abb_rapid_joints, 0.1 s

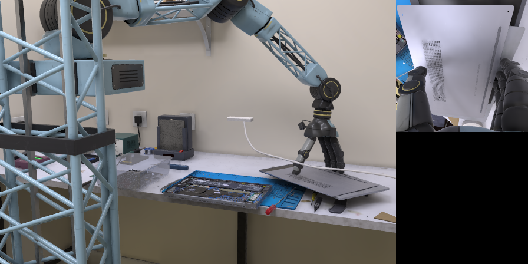R joints 24 77 -26 64 34 51 -18, 698 -496 75, -7 5 -100, 79 -61 -9, 152, tips 0 -92 176, 30 91 178, 0 91 178, -30 91 178. Torso joints 673. Camera -780 -683 458, 90 39 -17, 40 -92 -1
MoveAbsJ [24.5,76.6,-26.1,64.3,34.1,51.4,-18.4], vmax, fine, tool0;
g_MoveTo 152.3;
Set_thumb [0.0,-92.1,175.9];
Set_index [30.3,91.0,177.9];
Set_middle [0.0,90.6,178.0];
Set_ring [-30.3,90.9,178.0];
Set_torso [673.4];

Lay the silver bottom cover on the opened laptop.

MoveAbsJ [24.0,75.2,-25.7,68.0,34.2,49.7,-19.3], vmax, fine, tool0;
Set_thumb [0.0,-92.3,175.7];
Set_index [30.3,90.7,178.0];
Set_middle [0.0,89.5,178.3];
Set_ring [-30.3,90.6,178.5];
